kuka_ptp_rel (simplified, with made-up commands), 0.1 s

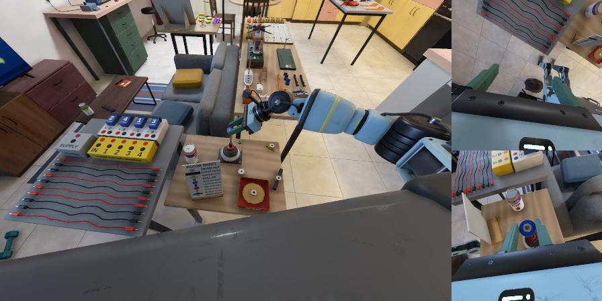R joints 92 42 -82 88 -76 43 -42, 580 -105 206, 21 71 -67, 96 -29 -1, 33. L joints 43 118 7 117 126 -100 27, 309 430 510, 0 0 -100, 0 -100 0, 110. Torso joints 432. Base. Head -9 55. Camera 171 -12 651, 56 -9 -82, -16 -99 0

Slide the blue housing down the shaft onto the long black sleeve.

R: PTP_REL {A1 -0.33, A2 -0.05, A3 -0.03, A4 -0.12, A5 -0.07, A6 -0.22, A7 -0.25}
R: GRIP(19.6)
